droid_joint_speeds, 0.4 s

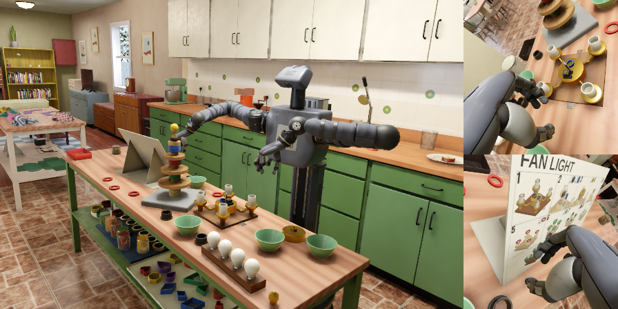R joints 76 113 -81 127 -125 74 -100, 336 -561 172, 1 0 -100, 53 -85 0, 30, tips 15 24 125, 23 69 125, 7 69 125, -10 40 66, -21 39 60. L joints 109 60 -96 129 95 -55 14, 416 120 247, 1 0 -100, -54 84 -1, 31, tips 15 -24 124, 24 -70 126, 7 -70 125, -10 -40 66, -21 -39 59. Torso joints 631. Base. Camera 1496 921 663, -71 -66 -26, -69 73 3

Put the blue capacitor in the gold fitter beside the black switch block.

[-0.11, -0.06, -0.57, -0.24, -0.44, -0.27, 0.62, 0.69, 0.000, 0.000, 0.000, 0.000, 0.000, 0.000, 0.000, 0.000, 0.000, 0.000, 0.000, 0.000, 0.000, 0.000, 0.000, 0.00, 0.00, 0.00, 0.00, 0.01, 0.00, 0.00, 0.67, 0.000, 0.000, 0.000, 0.000, 0.000, 0.000, 0.000, 0.000, 0.000, 0.000, 0.000, 0.000, 0.000, 0.000, 0.000, -0.001, 0.000, 0.000, 0.000]
